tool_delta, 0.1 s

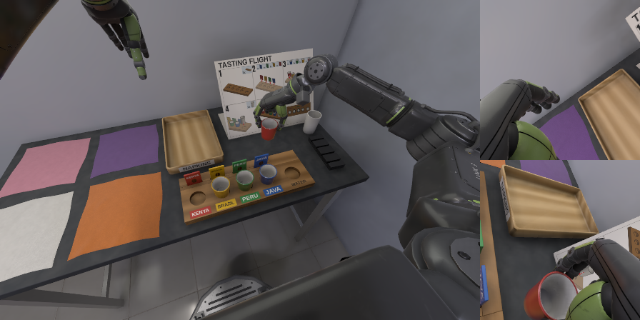R 99 399 487, 1 100 0, -92 1 39, 49, tips 15 14 124, 24 77 125, 7 77 125, -10 43 56, -22 42 50. L -225 179 443, 0 100 0, 31 0 -95, 96, tips 15 12 123, 21 -106 124, 4 -106 125, -13 -107 122, -28 -104 102. Base. Head -18 50. Camera 551, 0 77 64, 100 0 0

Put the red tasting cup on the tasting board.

R532516500500501498485t500512499i499494499m500494499r500500500l501499501 L500500500 B500500500
